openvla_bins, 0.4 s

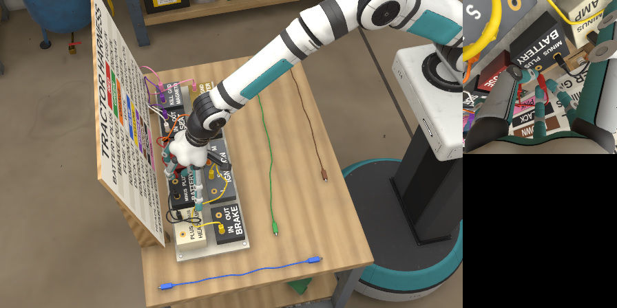R -140 46 1249, -38 57 73, -91 -8 -41, 21, tips 0 -18 147, 113 -37 129, 11 14 147, -11 15 147, -113 -36 129. Base. Camera 1171, -5 -55 -84

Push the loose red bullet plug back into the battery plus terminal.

126 129 130 128 128 128 9 128 128 128 128 128 128 128 128 128 129 127 127 128 128 128 128 128 128
